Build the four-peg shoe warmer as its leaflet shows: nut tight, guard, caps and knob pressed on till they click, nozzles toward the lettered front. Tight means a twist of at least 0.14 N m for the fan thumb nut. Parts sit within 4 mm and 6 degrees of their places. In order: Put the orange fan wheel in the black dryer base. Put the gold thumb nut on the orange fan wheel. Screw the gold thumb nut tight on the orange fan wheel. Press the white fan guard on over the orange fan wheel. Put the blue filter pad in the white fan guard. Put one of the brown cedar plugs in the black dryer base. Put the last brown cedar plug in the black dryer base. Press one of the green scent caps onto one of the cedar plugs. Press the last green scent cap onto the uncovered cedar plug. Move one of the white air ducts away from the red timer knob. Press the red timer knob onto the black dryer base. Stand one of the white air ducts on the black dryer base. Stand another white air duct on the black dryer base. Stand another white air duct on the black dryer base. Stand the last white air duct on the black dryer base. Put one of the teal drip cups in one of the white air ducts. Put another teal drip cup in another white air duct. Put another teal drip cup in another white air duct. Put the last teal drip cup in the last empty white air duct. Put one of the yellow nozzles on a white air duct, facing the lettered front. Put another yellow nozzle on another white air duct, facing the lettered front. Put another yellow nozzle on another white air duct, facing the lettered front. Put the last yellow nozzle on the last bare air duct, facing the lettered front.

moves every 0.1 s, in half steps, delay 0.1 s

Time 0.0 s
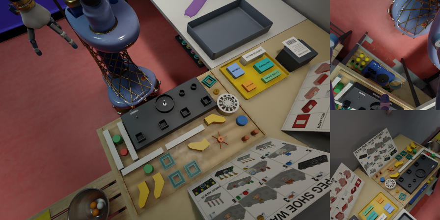C567 R381615378499600500576500566142t500418647i571541647m429541647e389527456

hold
B502501499
B507502497
B515505494
B522507491
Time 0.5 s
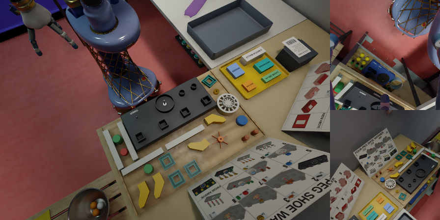C567 R383615377499600500576500565142t500418647i571541647m429541647e392527454

B528509488
B534511485
B540513482
B544514481
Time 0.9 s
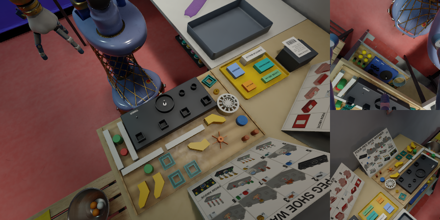C567 R391615371499600500578500562142t500418647i571541647m429541647e401527449

B547515480
B549515479
B550516478
B550516478
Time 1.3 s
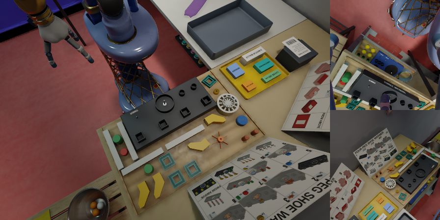C567 R404615359499600500582500557142t500418647i571541647m429541647e418527437

B549515479
B546514481
B543513482
B538512483
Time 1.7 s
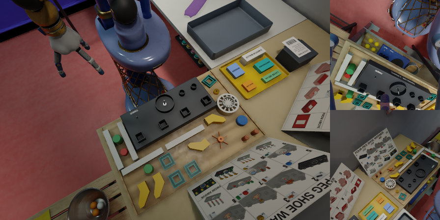C567 R416616347499600500585500552142t500418647i571541647m429541647e435527424

B533511486
B526509489
B519506491
B512504494
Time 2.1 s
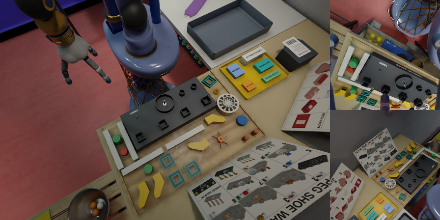C567 R424615339499600500588500548142t500418647i571541647m429541647e448527413

hold
hold
hold
hold
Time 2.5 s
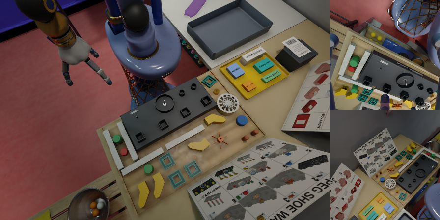C567 R424615338499600500588500548142t500418647i571541647m429541647e449527412

hold
hold
R502486500t500503500i498499500m502499500
R508474497t500505500i496498500m504498500
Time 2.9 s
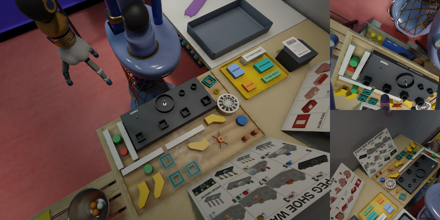C567 R425615338499600500588500548142t500418647i571541647m429541647e449527412

R531474488i496498500m504498500
R557482476t500506500i495497500m505497500
R586494462500496500500t500510500i491495500m509495500
R605504455500494500500t500510500i491495500m509495500
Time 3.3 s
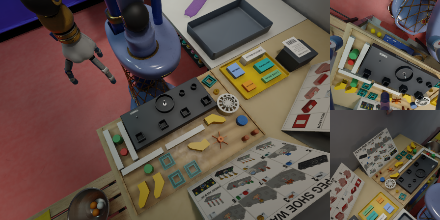C567 R436611333499600500587501549128t500428647i562536647m438536647e449527411

R614516452500490498500t500508499i491495499m509495499
R616524451500488498500t500505500i491495500m509495500
R615532454500486498500t500505500i490494500m510494500
R611538454500484498500t500506500i490494500m510494500
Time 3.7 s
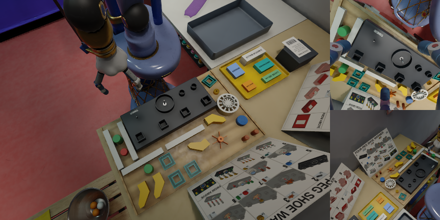C567 R458614324498600501584501555107t500437647i552530647m448530647e455526403

R609546457498480498500t500507500i490494500m510494500
R607552457498478498500t500508500i490494500m510494500
R605554457498478498500t500508500i490494500m510494500
R607556457500476498500t500508500i490494500m510494500
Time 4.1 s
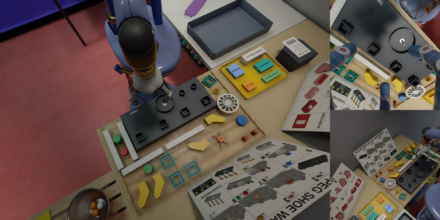C567 R482625315498600501575501567082t500446647i540523647m460523647e467527390

R605556459499476496500t500508500i489494500m511494500
R605558457497478496500t500511500i495497500m505497500
R605556455497480496500t500512500i495497500m505497500
R605554455497482496500t500512500
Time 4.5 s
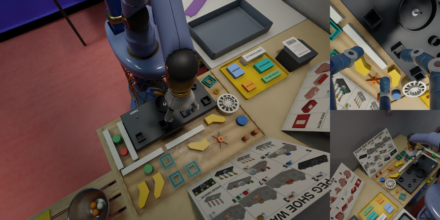C567 R504637306498600501562500578058t500458647i530517647m470517647e483533376

R605554457497486496500t500502500i496498499m504498499
R607554457497488496500t500506498i489494496m511494496
R607554455498490498500t500504500i499500500m501500500e568566452
R603556455498492498500t500507499i495497499m505497499e568574454
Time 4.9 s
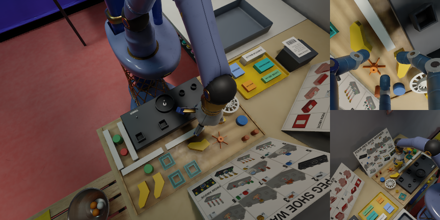C567 R530651296499600501553500585040t500468646i522513645m478513645e501548361

R591558459t500500501i505503502m495503502
R574558467t500500501i504502501m496502501
R546550480
R519538489
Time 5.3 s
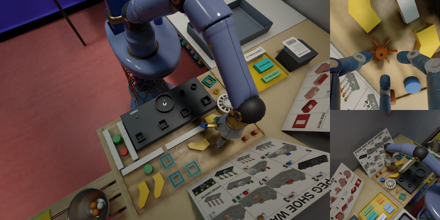C567 R546662290499600501552500586044t500469647i526515646m474515646e510561354

R501520496
hold
hold
hold
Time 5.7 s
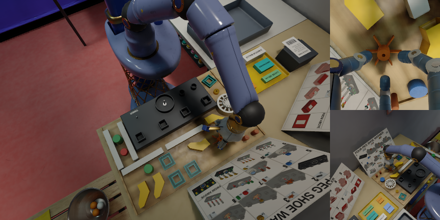C567 R547665289500600500552500586045t500469647i527515646m473515646e511564353

hold
R498508498
R497516496498498502500
R497526496
R498532500
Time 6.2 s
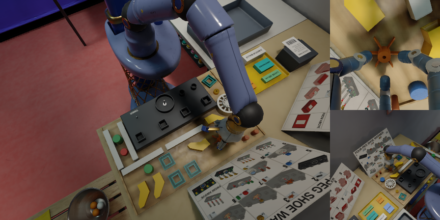C567 R546667289499600499551501586045t500469647i527515646m473515646e512565352

R498528500
R500520500
R500510500
hold
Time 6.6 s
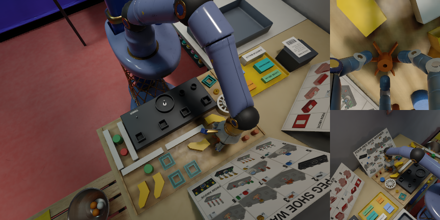C567 R546673288499600499551501586045t500469647i527515646m473515646e513568351

hold
Rt500506499i496498500m504498500
R500500500
Rt500506500i496498500m504498500
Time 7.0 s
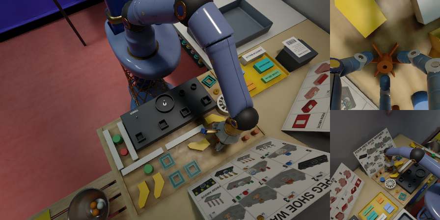C567 R546673288499600499551501586041t500473647i525515647m475515647e513568351

Rt500504500i496497500m504497500
Rt500504500i496497500m504497500
Rt500505500i496497500m504497500
Rt500505500i496498500m504498500
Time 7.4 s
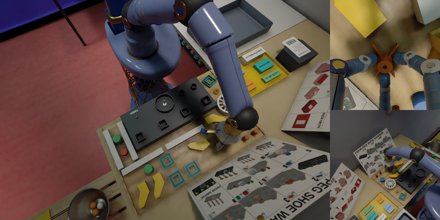C567 R546673289499600499551501586029t500478646i520511647m480511647e513568351

Rt500505500i496498500m504498500
Rt500505500i496498500m504498500
Rt500505500i496498500m504498500
Rt500503498i496498498m504498498
Rt500508495i489493493m511493493
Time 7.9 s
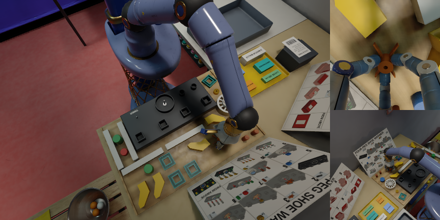C567 R546673288499600499551501586020t500484647i517510647m483510647e513568351

Rt500514492i482489489m518489489
Rt500516492i480489488m520489488
Ri481489489m519489489
Ri482489489
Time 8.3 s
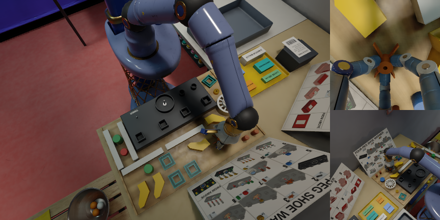C567 R546673289499600499551501586017t500485646i515509646m485509646e513568351

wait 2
R498484500
R490466503
R466448517
R442436530
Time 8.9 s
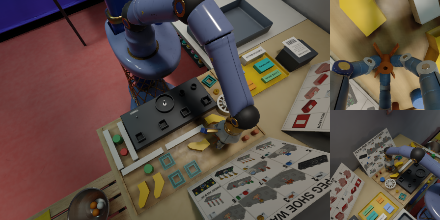C567 R545670289499600499551502586017t500485646i515509646m485509646e512565352

R421434543e456422547
R409438555
R404446564502498502500
R402452568
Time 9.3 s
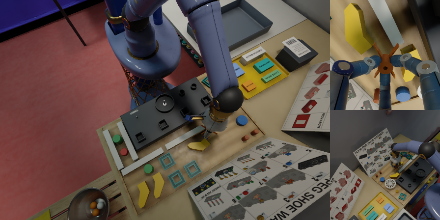C567 R530656297500600498551502586017t500485646i515509646m485509646e502549361

R403458572502498502500
R402462576502498502500
R399468575502498500500
R401478572504498501500i483488489m518488489
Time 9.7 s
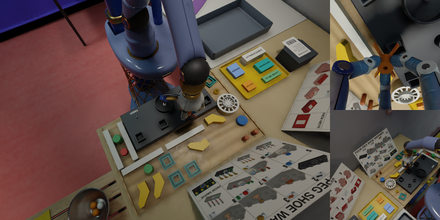C567 R509647313500600498549501587017t500485646i515509646m485509646e485534375

R408498565504498501500
R423516555502498502500
R450526533
R478528513
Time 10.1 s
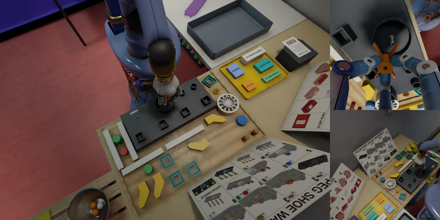C567 R490646327501600499548500588017t500485646i515509646m485509646e472528386

R492520503
hold
hold
hold
